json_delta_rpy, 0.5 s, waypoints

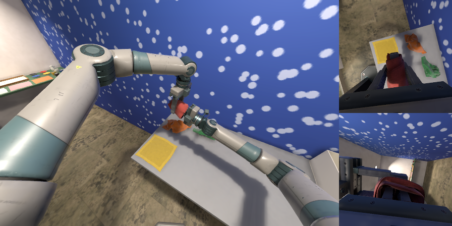R 702 20 452, 57 80 17, 8 15 -99, 13. L 678 -9 430, 9 14 -99, 82 -58 -1, 54. Base. Head 3 40. Camera 142 3 852, 76 4 -65, 5 -100 0

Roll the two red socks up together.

{"right": {"position": {"x": -1.1, "y": -2.3, "z": -0.4}, "rotation": {"roll": 0.1, "pitch": 0.4, "yaw": 0.2}}, "left": {"position": {"x": 1.5, "y": 3.4, "z": 0.6}, "rotation": {"roll": -0.1, "pitch": -0.3, "yaw": 0.2}, "grip": 0.39}, "base": {"forward": 0.0, "left": 0.1, "turn_left": 0.0}, "head": {"pan": 0.0, "tilt": 0.1}}
